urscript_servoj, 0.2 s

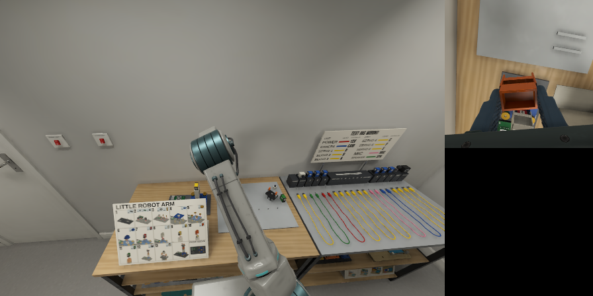R joints -30 44 -33 87 27 57 68, 629 86 245, 0 0 -100, -98 -21 0, 42. Torso joints 589. Base. Camera 11 139 858, 81 -10 -57, -12 -99 0
servoj([-0.5252, 0.7670, -0.5770, 1.5186, 0.4664, 0.9960, 1.1797])
rq_move(158)
set_torso([0.589])
set_base([0.000, 0.000, 0.0000])

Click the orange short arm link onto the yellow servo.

servoj([-0.6350, 0.7492, -0.6090, 1.4973, 0.4760, 1.0428, 1.3916])
rq_move(181)
set_base([0.000, 0.000, -0.0002])
